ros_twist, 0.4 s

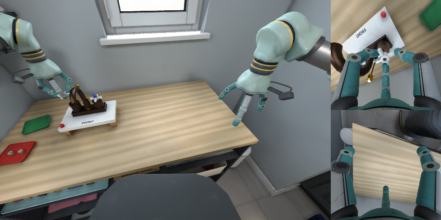R 439 -282 202, 0 0 -100, 0 100 0, 142, tips 0 -82 147, 71 41 147, -71 41 147. L 556 457 192, 0 -1 -100, -18 98 -1, 38, tips 0 30 147, 22 -13 146, -22 -13 146. Base. Camera 108 -1 511, 72 -1 -69, -1 -100 0

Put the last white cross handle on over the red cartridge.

right_twist: {linear: {x: 0.000, y: 0.000, z: 0.000}, angular: {x: 0.00, y: 0.00, z: 0.00}}
right_gripper: {position: 0.142}
right_thumb: {thumb_x: 0.000, thumb_y: 0.000, thumb_z: 0.000}
right_index: {index_x: 0.000, index_y: 0.000, index_z: 0.000}
right_middle: {middle_x: 0.000, middle_y: 0.000, middle_z: 0.000}
left_twist: {linear: {x: 0.007, y: -0.007, z: -0.017}, angular: {x: 0.00, y: 0.00, z: 0.00}}
left_gripper: {position: 0.023}
left_thumb: {thumb_x: 0.000, thumb_y: 0.000, thumb_z: 0.000}
left_index: {index_x: 0.000, index_y: 0.000, index_z: 0.000}
left_middle: {middle_x: 0.000, middle_y: 0.000, middle_z: 0.000}
cmd_vel: {linear: {x: 0.000, y: 0.000}, angular: {z: 0.000}}
